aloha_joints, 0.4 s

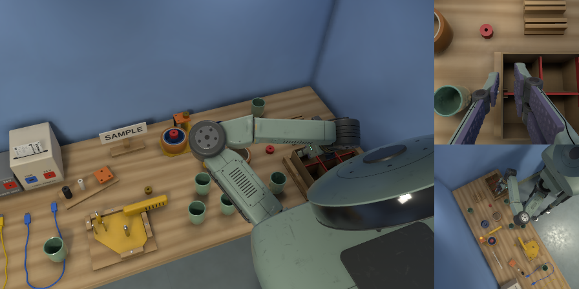R joints -29 107 70 139 92 101 -109, 552 -210 127, 49 -1 -87, -1 -100 0, 20. Torso joints 590. Base. Camera -33 351 1031, 60 -25 -76, -36 -93 3
[-0.508, 1.863, 1.214, 2.418, 1.597, 1.757, -1.907, 0.17, 0.590, 0.000, 0.000, 0.000]

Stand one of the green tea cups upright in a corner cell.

[-0.702, 1.820, 1.167, 2.371, 1.329, 1.695, -1.704, 0.17, 0.591, 0.000, 0.000, 0.000]
